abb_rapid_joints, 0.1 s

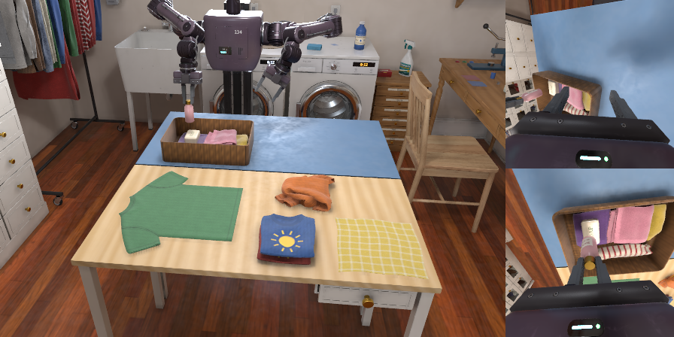R joints 126 15 -127 77 -65 28 -29, 617 -119 206, 21 -1 -98, 1 100 0, 21. L joints 120 60 -112 104 -67 36 -39, 485 195 199, 0 -50 -87, 1 87 -50, 77. Torso joints 661. Base. Camera 2240 297 870, -85 -8 -51, -9 100 0
T_ROB_R: MoveAbsJ [125.9,15.5,-127.3,77.4,-64.9,28.3,-28.6], vmax, fine, tool0;
T_ROB_R: g_MoveTo 20.7;
T_ROB_L: MoveAbsJ [120.4,60.1,-112.4,103.8,-66.8,36.1,-39.0], vmax, fine, tool0;
T_ROB_L: g_MoveTo 77.1;
Set_torso [661.1];
Set_base [0.0,0.0,0.0];

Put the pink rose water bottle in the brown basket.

T_ROB_R: MoveAbsJ [121.9,14.0,-127.1,68.9,-66.2,28.5,-34.6], vmax, fine, tool0;
T_ROB_R: g_MoveTo 16.3;
T_ROB_L: MoveAbsJ [120.4,60.2,-112.4,103.8,-66.8,36.1,-39.0], vmax, fine, tool0;
Set_base [0.0,-0.1,0.0];
